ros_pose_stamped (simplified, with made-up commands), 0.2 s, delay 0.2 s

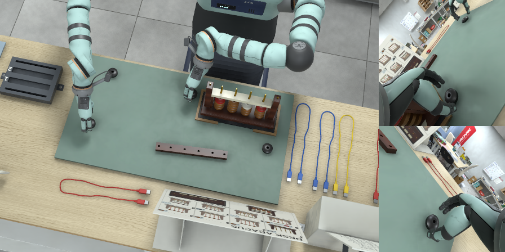R 635 -411 898, 0 0 -100, 99 14 0, 49, tips 13 8 105, 18 70 105, 3 70 105. L 458 -101 897, 0 1 -100, -98 21 0, 49, tips 13 -8 104, 18 -70 105, 3 -70 105. Base. Camera 1327 0 2583, -40 -5 -92, -18 98 3
right_pose: {position: {x: 0.6355, y: -0.4111, z: 0.8983}, orientation: {x: -0.657, y: -0.754, z: -0.001, w: 0.001}}
right_gripper: {position: 0.0494}
right_thumb: {thumb_x: 0.0127, thumb_y: 0.0083, thumb_z: 0.1047}
right_index: {index_x: 0.0180, index_y: 0.0703, index_z: 0.1054}
right_middle: {middle_x: 0.0031, middle_y: 0.0702, middle_z: 0.1051}
left_pose: {position: {x: 0.4582, y: -0.1013, z: 0.8972}, orientation: {x: -0.629, y: 0.778, z: 0.002, w: 0.002}}
left_gripper: {position: 0.0493}
left_thumb: {thumb_x: 0.0131, thumb_y: -0.0084, thumb_z: 0.1038}
left_index: {index_x: 0.0181, index_y: -0.0704, index_z: 0.1051}
left_middle: {middle_x: 0.0033, middle_y: -0.0702, middle_z: 0.1049}
base: {forward: 0.0000, left: 0.0000, turn_left: 0.000}

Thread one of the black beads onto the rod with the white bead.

right_pose: {position: {x: 0.6352, y: -0.4110, z: 0.8982}, orientation: {x: -0.657, y: -0.754, z: -0.001, w: 0.002}}
right_thumb: {thumb_x: 0.0127, thumb_y: 0.0086, thumb_z: 0.1046}
right_index: {index_x: 0.0180, index_y: 0.0698, index_z: 0.1054}
right_middle: {middle_x: 0.0032, middle_y: 0.0695, middle_z: 0.1051}
left_pose: {position: {x: 0.4583, y: -0.1009, z: 0.8938}, orientation: {x: -0.629, y: 0.778, z: 0.003, w: 0.002}}
left_gripper: {position: 0.0478}
left_thumb: {thumb_x: 0.0131, thumb_y: -0.0103, thumb_z: 0.1038}
left_index: {index_x: 0.0180, index_y: -0.0684, index_z: 0.1050}
left_middle: {middle_x: 0.0033, middle_y: -0.0687, middle_z: 0.1049}
